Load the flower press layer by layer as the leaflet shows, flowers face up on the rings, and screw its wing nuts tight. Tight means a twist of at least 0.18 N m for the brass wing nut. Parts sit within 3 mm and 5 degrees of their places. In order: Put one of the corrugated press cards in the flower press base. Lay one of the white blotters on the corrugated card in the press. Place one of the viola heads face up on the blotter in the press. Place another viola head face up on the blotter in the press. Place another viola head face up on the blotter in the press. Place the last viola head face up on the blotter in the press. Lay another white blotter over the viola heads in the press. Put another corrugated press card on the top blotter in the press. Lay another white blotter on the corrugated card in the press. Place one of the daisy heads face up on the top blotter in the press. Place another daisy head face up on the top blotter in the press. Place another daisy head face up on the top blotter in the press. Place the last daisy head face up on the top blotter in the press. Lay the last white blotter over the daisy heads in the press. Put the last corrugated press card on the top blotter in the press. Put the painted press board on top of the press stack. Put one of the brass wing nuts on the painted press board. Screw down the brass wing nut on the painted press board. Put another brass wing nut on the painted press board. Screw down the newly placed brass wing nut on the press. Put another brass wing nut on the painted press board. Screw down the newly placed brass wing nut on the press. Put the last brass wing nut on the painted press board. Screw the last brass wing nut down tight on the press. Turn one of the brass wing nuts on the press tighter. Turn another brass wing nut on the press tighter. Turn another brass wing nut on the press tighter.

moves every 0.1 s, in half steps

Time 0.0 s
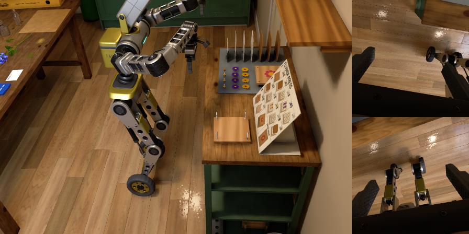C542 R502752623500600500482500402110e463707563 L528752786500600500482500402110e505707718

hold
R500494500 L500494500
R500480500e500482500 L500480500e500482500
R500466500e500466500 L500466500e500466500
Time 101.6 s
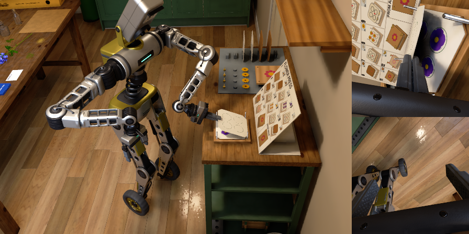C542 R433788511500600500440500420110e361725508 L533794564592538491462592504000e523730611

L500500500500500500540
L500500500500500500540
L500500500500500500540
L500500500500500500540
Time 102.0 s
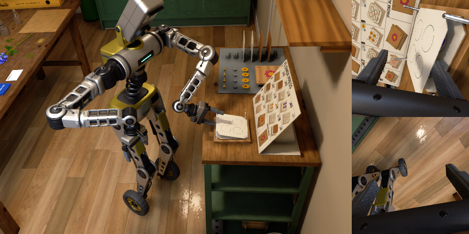C542 R433788511500600500440500420110e361725508 L533794564592539491462592504082e523730611

L500500500500500500517
hold
hold
hold
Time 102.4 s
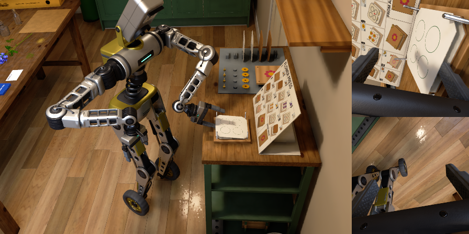C542 R433788511500600500440500420110e361725508 L533794564592539491462592504099e523730611

hold
hold
L492498501
L483498501
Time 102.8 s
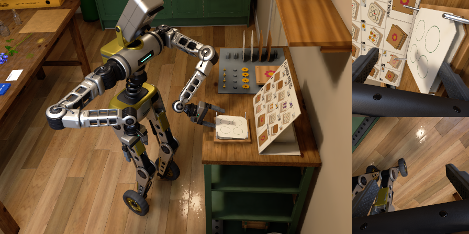C542 R433788511500600500440500420110e361725508 L533794564592538491462592504099e523731611

L479500503
L482500503
L489500501
hold
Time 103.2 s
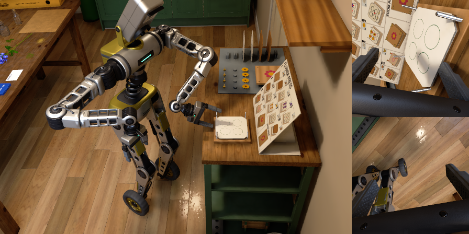C542 R433788511500600500440500420110e361725508 L528794565592538491462592504099e521731610

hold
hold
L494474500
L492448501
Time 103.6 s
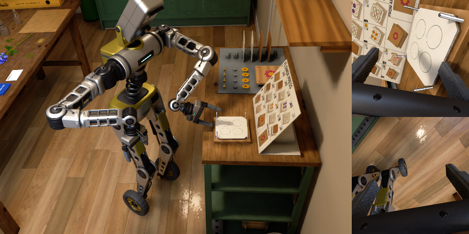C542 R433788511500600500440500420110e361725508 L528792564592539491462592504099e522730610

L492440501e503450497
L493448502e492444494
Re500504500 L494470500e492464494
L497490500
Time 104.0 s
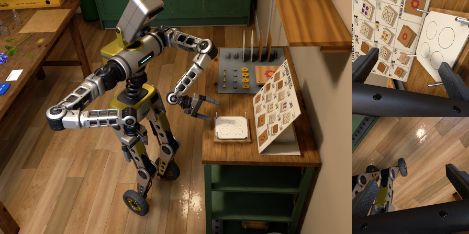C542 R433787510500600500440500420110e361726508 L526781565592539491462592504099e521721609

hold
hold
hold
B500500496
